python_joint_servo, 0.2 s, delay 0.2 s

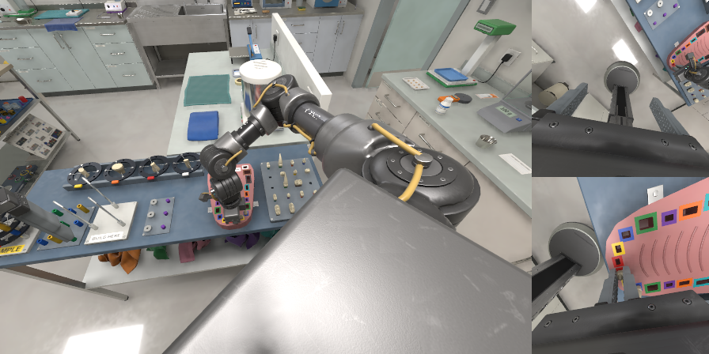R joints 78 32 -113 111 -66 -20 -65, 414 -222 47, 0 0 -100, 79 -62 0, 11. L joints 138 20 -100 125 -67 40 -160, 370 112 463, 0 0 -100, 0 -100 0, 110. Torso joints 910. Base. Head -47 52. Camera 102 -55 715, 43 -45 -78, -73 -69 0
right.servo_j([1.356, 0.556, -1.966, 1.940, -1.149, -0.348, -1.131])
right.gripper.move(0.011)
left.servo_j([2.410, 0.343, -1.748, 2.188, -1.165, 0.702, -2.789])
left.gripper.move(0.110)
torso.move(0.910)
base.move(0.000, 0.000, 0.000)
head.move(-0.813, 0.901)

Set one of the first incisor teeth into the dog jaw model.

right.servo_j([1.354, 0.558, -1.968, 1.942, -1.148, -0.351, -1.132])
right.gripper.move(0.022)
left.servo_j([2.410, 0.342, -1.749, 2.187, -1.165, 0.702, -2.790])
